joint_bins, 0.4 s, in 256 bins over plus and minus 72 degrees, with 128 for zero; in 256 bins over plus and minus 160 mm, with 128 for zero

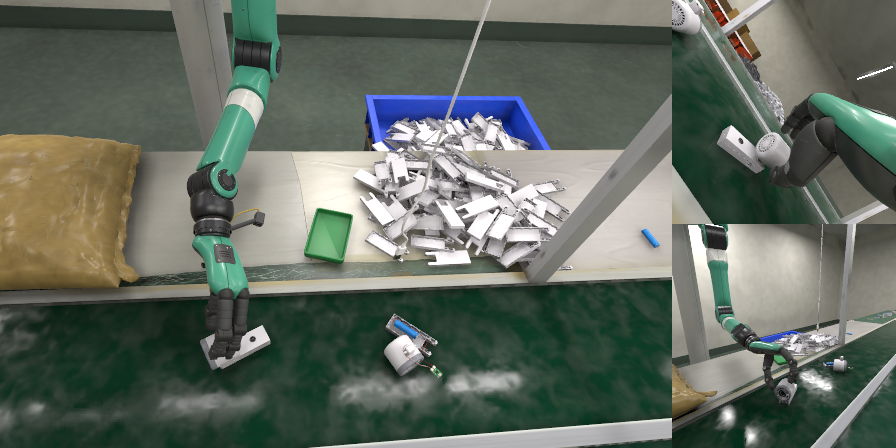R joints 57 -4 93 38 -22 -66, 463 -474 828, 26 -60 -76, 82 -28 50, 69, tips 21 13 154, 30 103 155, 6 103 155. Camera 766 -595 1532, -35 50 -79, 76 64 7

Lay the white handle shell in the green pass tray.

131 124 143 121 117 136 149 128 128 128 128 128 128 128 128 128
